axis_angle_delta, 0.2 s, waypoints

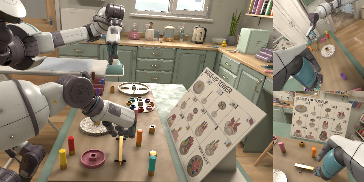R 743 -156 925, -7 40 -91, 99 17 0, 9, tips 22 37 153, 24 78 154, 8 54 93. L 566 230 1062, -1 0 -100, -41 91 0, 1, tips 22 -42 150, 25 -71 151, 9 -54 91. Camera 907 -739 1343, -19 90 -39, 97 23 7

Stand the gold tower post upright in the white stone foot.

right position: 0.1 -0.1 -1.2; rotation: 0.82 0.30 0.49 0.7; gripper: 1.2; thumb: -0.1 -0.2 0.1; index: -0.1 0.3 0.1; middle: 0.0 0.0 0.1
left position: 0.0 0.0 0.0; gripper: 2.0; thumb: -0.1 1.2 0.2; index: -0.2 -1.5 0.3; middle: -0.1 0.0 0.2
